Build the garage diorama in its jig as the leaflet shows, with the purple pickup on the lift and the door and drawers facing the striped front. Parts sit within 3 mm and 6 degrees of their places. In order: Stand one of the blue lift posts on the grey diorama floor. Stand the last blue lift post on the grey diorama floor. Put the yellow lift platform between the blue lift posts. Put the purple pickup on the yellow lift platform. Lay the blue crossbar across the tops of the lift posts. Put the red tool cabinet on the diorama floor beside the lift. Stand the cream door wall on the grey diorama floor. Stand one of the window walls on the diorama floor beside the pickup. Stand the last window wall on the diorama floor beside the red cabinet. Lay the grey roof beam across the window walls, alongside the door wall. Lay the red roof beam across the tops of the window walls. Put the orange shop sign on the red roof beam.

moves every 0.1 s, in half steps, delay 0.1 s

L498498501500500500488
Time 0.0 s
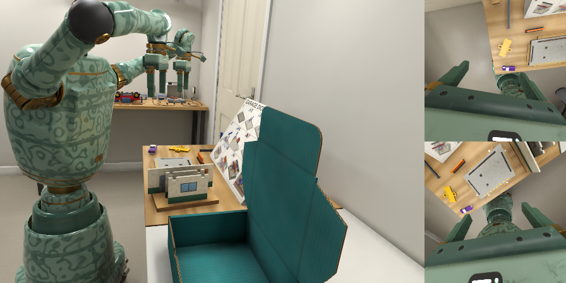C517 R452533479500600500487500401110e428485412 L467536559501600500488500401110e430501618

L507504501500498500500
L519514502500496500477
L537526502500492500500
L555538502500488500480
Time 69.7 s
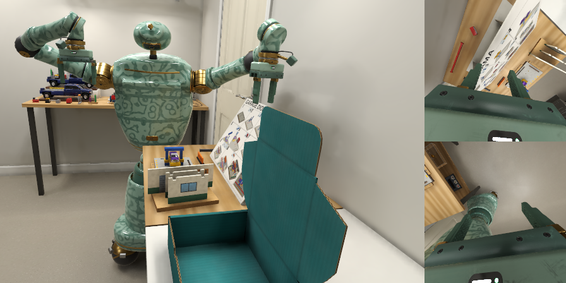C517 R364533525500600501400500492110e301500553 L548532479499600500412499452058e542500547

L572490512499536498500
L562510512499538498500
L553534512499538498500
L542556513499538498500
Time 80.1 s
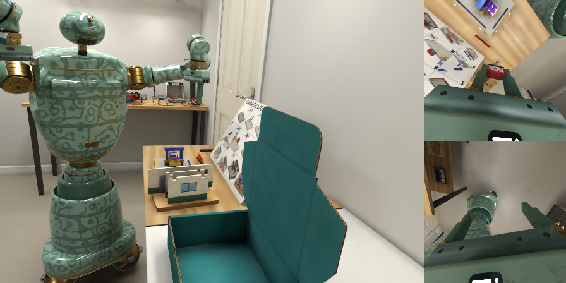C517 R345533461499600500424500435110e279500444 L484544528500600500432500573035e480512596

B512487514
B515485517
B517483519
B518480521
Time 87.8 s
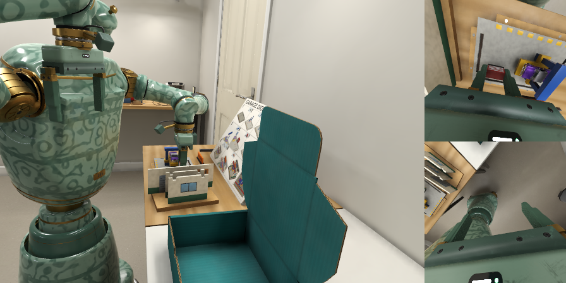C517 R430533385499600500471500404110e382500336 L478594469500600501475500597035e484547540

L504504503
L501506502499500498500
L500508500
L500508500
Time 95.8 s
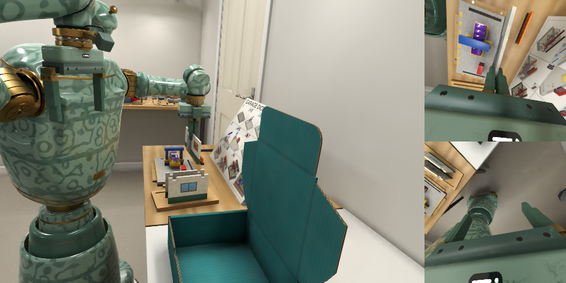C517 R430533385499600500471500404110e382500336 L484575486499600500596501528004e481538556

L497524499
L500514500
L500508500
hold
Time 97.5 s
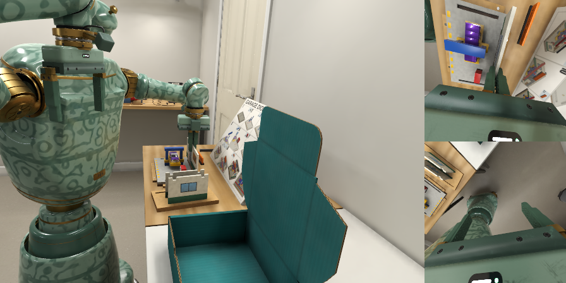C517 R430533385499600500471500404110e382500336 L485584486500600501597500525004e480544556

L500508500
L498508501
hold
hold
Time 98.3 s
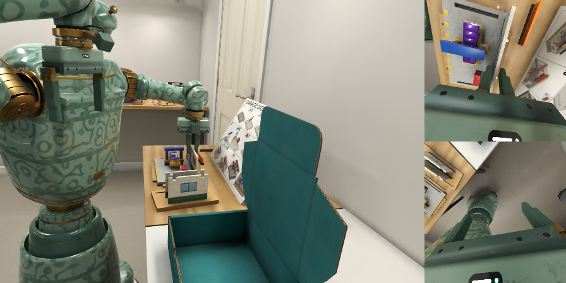C517 R430533385499600500471500404110e382500336 L485586486500600501597500525017e479545556

hold
L498490501
L498472501
L499458498500496500500
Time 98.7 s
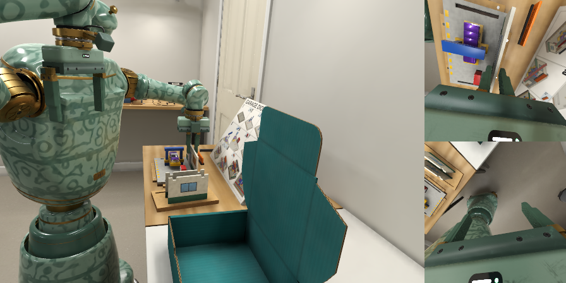C517 R430533385499600500471500404110e382500336 L485583486500600501597500525017e480543556

L499454494499490503500
L500460482498480505500
L500468469498470510500
L500478458499466512500e516484464
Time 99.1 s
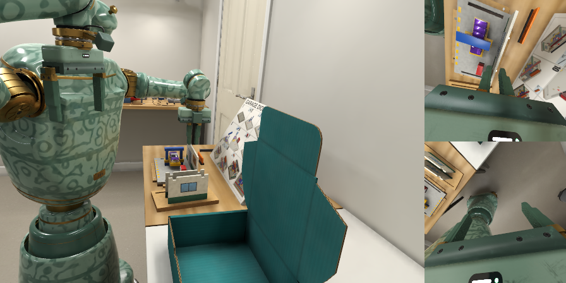C517 R430533385499600500471500404110e382500336 L485574482496600499592504539017e482535553

L500486453499464512500
L500492453498464510500
L501494451498464510500
L501492451499464512500
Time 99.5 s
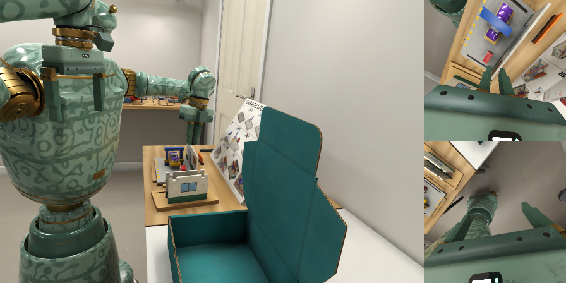C517 R430533385499600500471500404110e382500336 L485572472488599496577512562017e485533544

L501492451502464513500
L501494451502464513504
L500494449502464513500
L501494451502464513500
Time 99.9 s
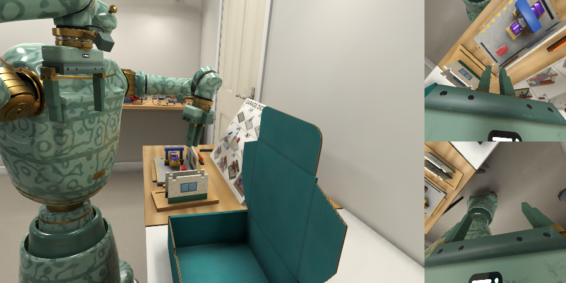C517 R430533385499600500471500404110e382500336 L485571461480598493556517581021e487531535

L501492451503466512500
L501492451503466512500
L501492448504464513500
L501494448505464515500
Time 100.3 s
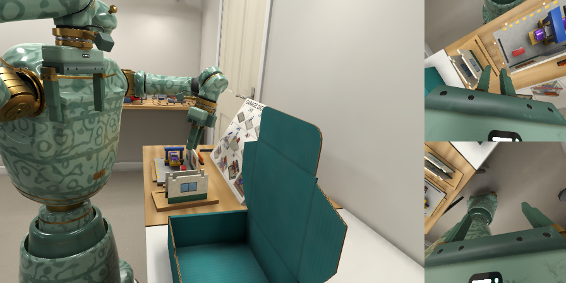C517 R430533385499600500471500404110e382500336 L485569450472595490530519593021e488528525

L500494449507466514500
L501492451506466513500
L501492451506466513500
L501494451507466514500
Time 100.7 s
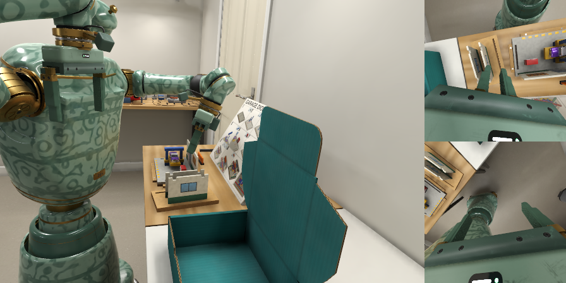C517 R430533385499600500471500404110e382500336 L486568439465593487503516599021e488526515

L500494449510466515500
L501496451510468515500
L501500455510468515500
L500506464509472514500
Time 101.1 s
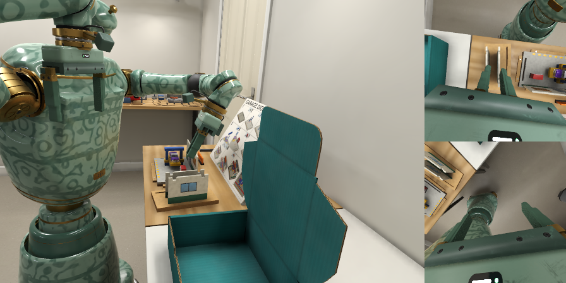C517 R430533385499600500471500404110e382500336 L486568428457589484477507597021e486525505

L500512473507478510500
L498514483506484508500e496518482
L498512492503490505500e498522492
L499510498501494502500e500516500
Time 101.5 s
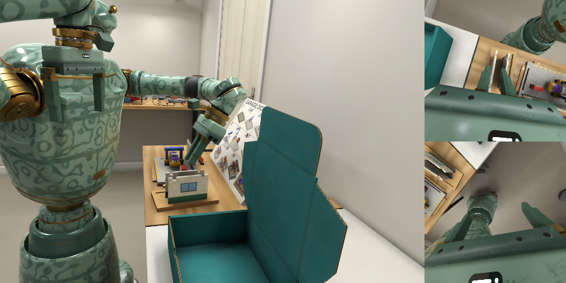C517 R430533385499600500471500404110e382500336 L486571424453587482465500594021e485528500

hold
hold
L500498500500500500500
hold
hold
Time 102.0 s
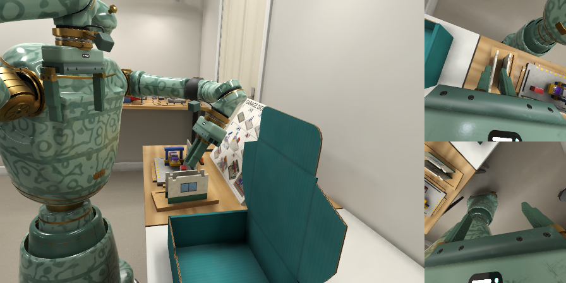C517 R430533385499600500471500404110e382500336 L486571424454587482463500593021e485529500

L498500501
hold
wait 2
L496514500
L493530499
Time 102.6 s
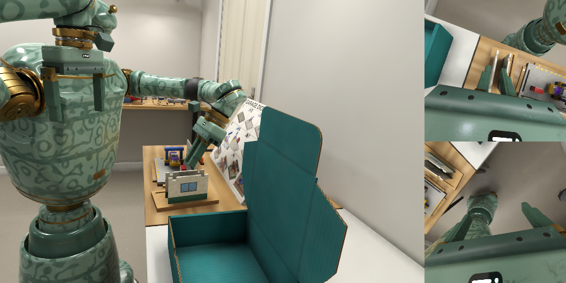C517 R430533385499600500471500404110e382500336 L485572424454587482464500593021e485529501

L496544500
L498548501
L498542501498500501500
L498532501
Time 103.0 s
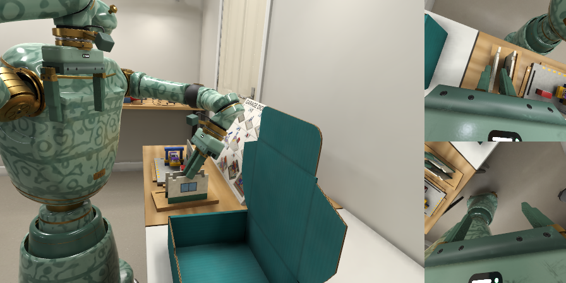C517 R430533385499600500471500404110e382500336 L485582423453586482464500593021e484536501

L500522500
L500514500
hold
hold
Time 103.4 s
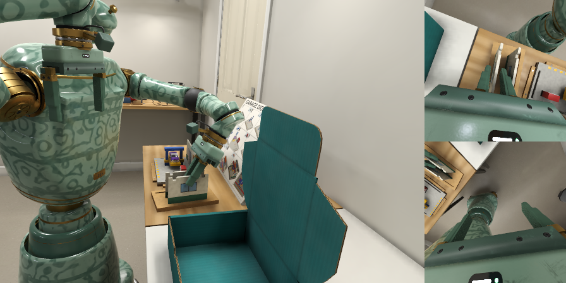C517 R430533385499600500471500404110e382500336 L485586423453586482464500593021e484538501

L498500501500500500479
hold
hold
hold
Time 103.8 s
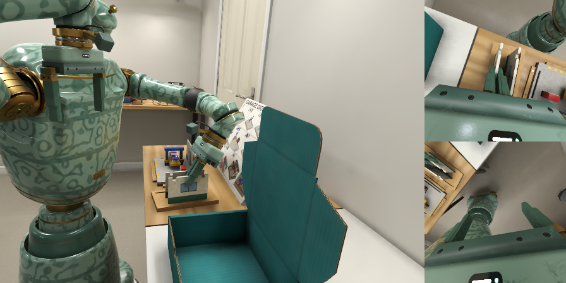C517 R430533385499600500471500404110e382500336 L485586424453586482464500593004e484538501

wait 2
L500482500
L500464500
L497438504
L497416508
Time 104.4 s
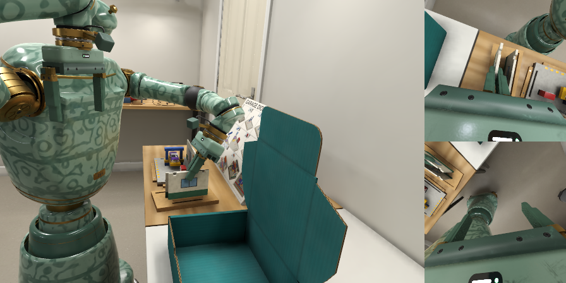C517 R430533385499600500471500404110e382500336 L485579424453586481464500593004e485534501

L494404519502502499500
L488406530e507438528
L479424553501504502500e509450551
L472444576e511466577
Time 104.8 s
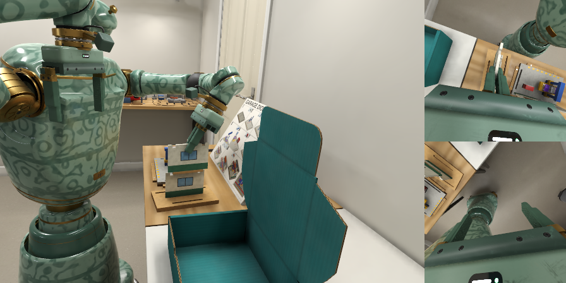C517 R430533384499600500471500404110e382500336 L482560430454587482465500594004e486522508

L466472590501504502500
L461498594501506502500
L458514596
L455522595501504502500
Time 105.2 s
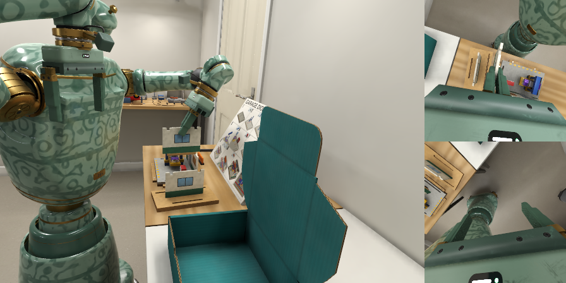C517 R430533385499600500471500404110e382500336 L475557450453587483467501594004e488522529

L455524595501504502500
L457522594501504502500
L460520597501504502500
L465514597501504502500
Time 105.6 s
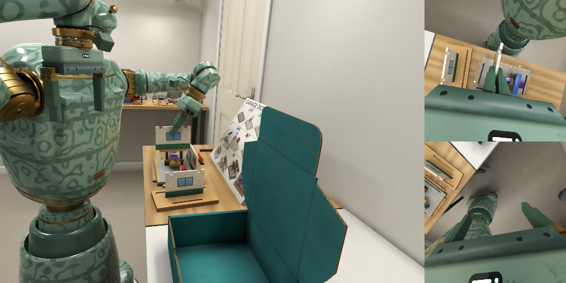C517 R430533385499600500471500404110e382500336 L466562470453587484469501595004e484526550

L471508601501504502500
L476506603503504501500
L483512602503506501500
L485522598
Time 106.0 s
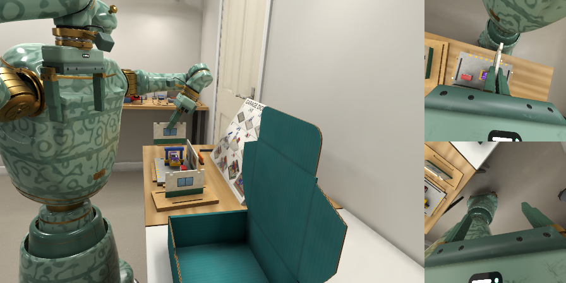C517 R430533385499600500471500404110e382500336 L461564492452587486472500596004e473527570

L489542579500504500500
L494556556
L497556530
L497546512
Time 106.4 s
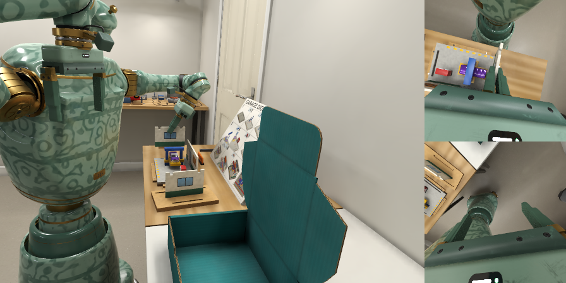C517 R430533385499600500471500404110e382500336 L460575505452587487474500596004e464532581

L499534503
L500522500
L500514500
L498508501
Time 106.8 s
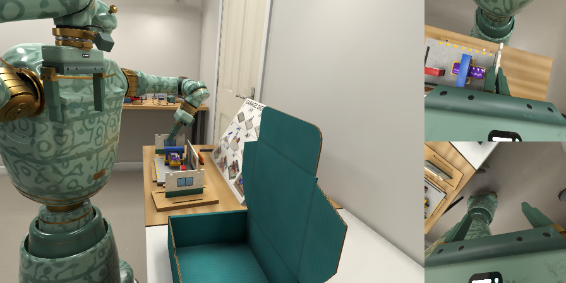C517 R430533385499600500471500404110e382500336 L460580506452587487474500597004e463534581

hold
hold
L500500500
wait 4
L501500502
L505500502498502501500
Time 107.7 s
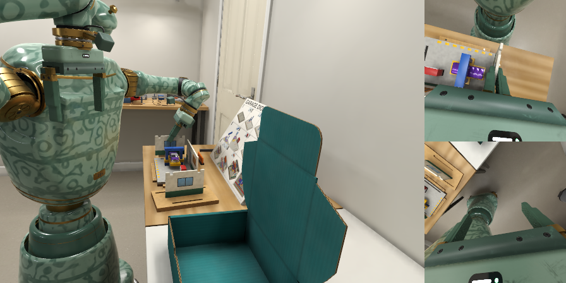C517 R430533385499600500471500404110e382500336 L460581506452587487474500597004e463535581

L508502503
L508504503500502500500
L508504503500502500500
L503506501
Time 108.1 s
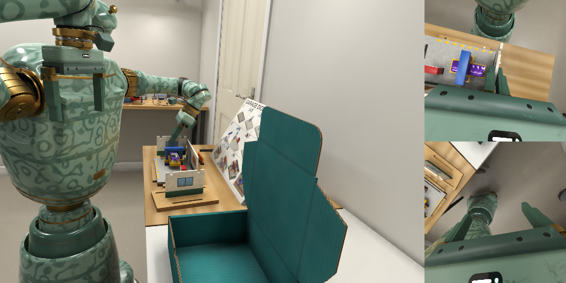C517 R430533385499600500471500404110e382500336 L462582506452587487475500597004e463535581

L500510500
L498510501
L500510500
L500510500
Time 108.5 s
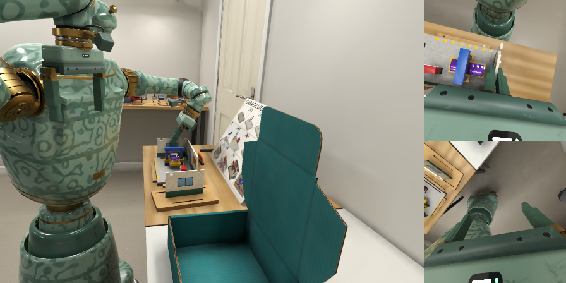C517 R430533385499600500471500404110e382500336 L462584506452587488476500597004e463536581

L500508500
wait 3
L498500501500500500513
hold
hold
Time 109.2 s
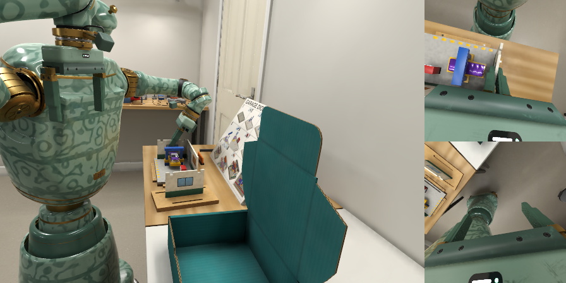C517 R430533385499600500471500404110e382500336 L462585506452587488475500597004e463536581

hold
hold
hold
L500490500
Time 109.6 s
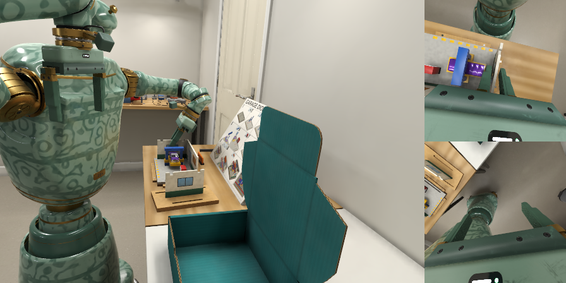C517 R430533385499600500471500404110e382500336 L462585506452587488475500597017e463537581

L500474500
L500458496
L502448490501500497500e512472492
L509452469503498492500
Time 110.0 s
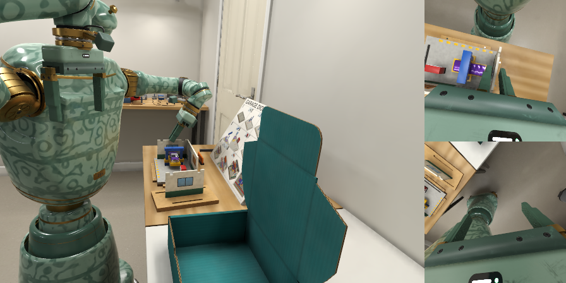C517 R430533385499600500471500404110e382500336 L462577505453587488475500597017e464533580

L519466438506496486500
L526478412507496483500
L528486402506496481500
L529490399506496481504
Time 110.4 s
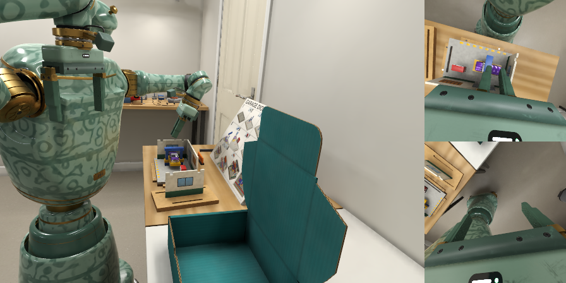C517 R430533385499600500471500404110e382500336 L467572491462592490473499596017e474529570

L529492399506496481500
L530492397504494480500
L532492396504494480500
L531492398504494480500
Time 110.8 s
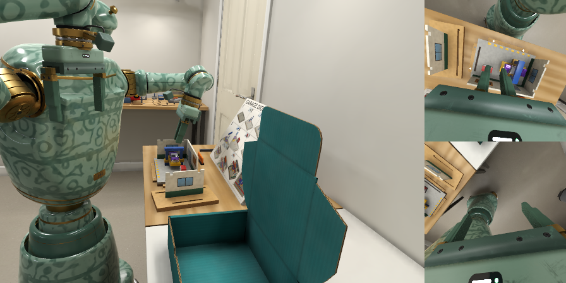C517 R430533385499600500471500404110e382500336 L474570466476597495469498595021e486524540

L532490398504496480500
L531492398504496480500
L531494398505494478500
L528500411504494480500
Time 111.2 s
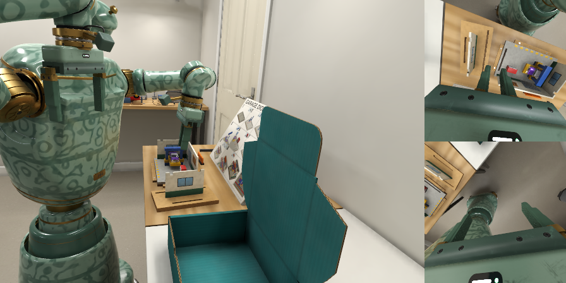C517 R430533385499600500471500404110e382500336 L480568443491600498466498594021e487518516

L520508432501496484500
L514516455501498488500
L509520478
L505516493498500496500
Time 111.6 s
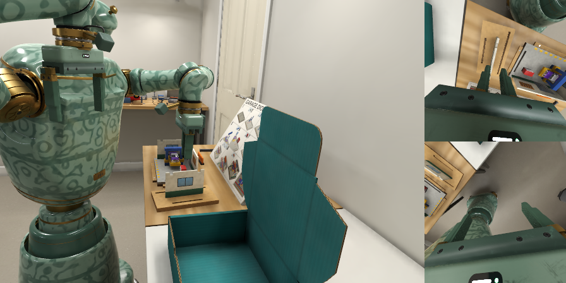C517 R430533385499600500471500404110e382500336 L484571433499600500464499593021e485519505

hold
L498500501
hold
hold
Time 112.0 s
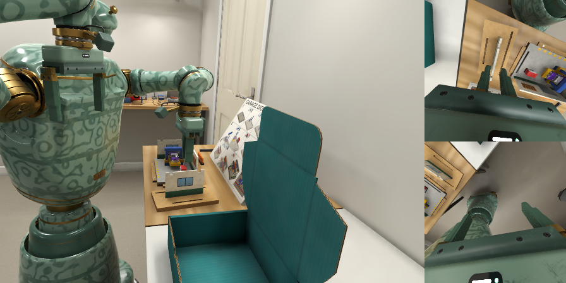C517 R430533385499600500471500404110e382500336 L484572433500600500464500593021e485519505

hold
hold
L496514497
L494530496502498499500
L495542498
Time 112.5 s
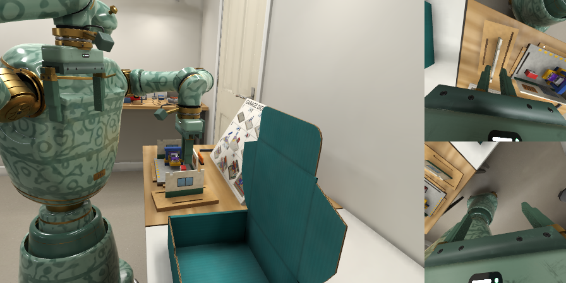C517 R430533385499600500471500404110e382500336 L483575432500600500463500593021e485521504

L497546499
L497542499
L500532500
L500520500
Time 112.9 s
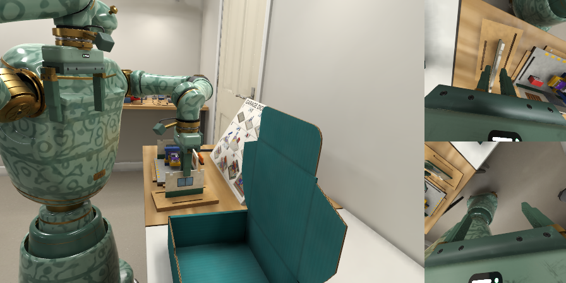C517 R430533385499600500471500404110e382500336 L483583432500600501463499593021e486526504

L498514501
hold
hold
hold
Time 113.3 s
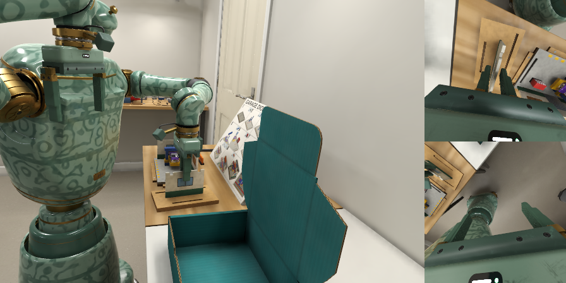C517 R430533385499600500471500404110e382500336 L483586432500600501463500593021e486529504

L500500500500500500479
hold
hold
L498498501
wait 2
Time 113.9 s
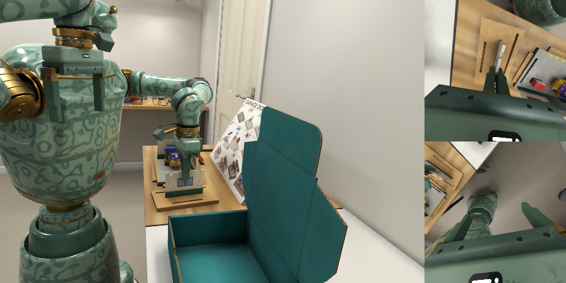C517 R430533385499600500471500404110e382500336 L483586432500600501463499593004e486529504

L500484500
L499468503
L497456508500502500500
L493450517500504500500
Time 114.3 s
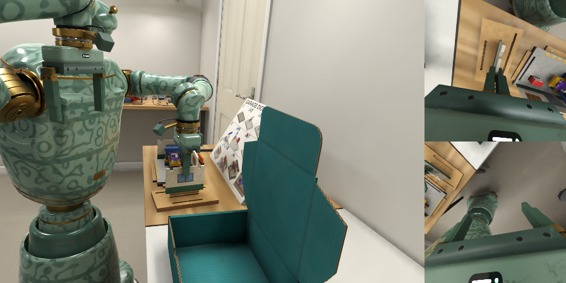C517 R430533385499600500471500404110e382500336 L483582432500600500463500593004e486527504

L486460540500506500500
L478476564500508500500
L470486581500510500500
L469490586501510502500
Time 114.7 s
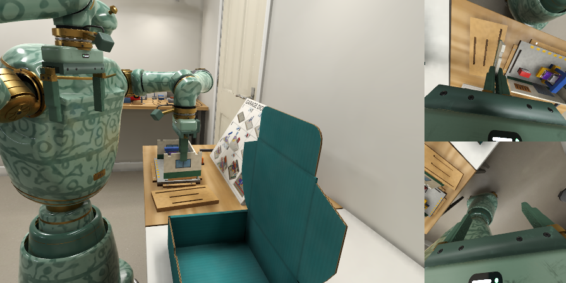C517 R430533385499600500471500404110e382500336 L479574445501600499469501595004e487520516

L471500574501510502500
L479510557501508502500
L487522533
L492530515501504502500
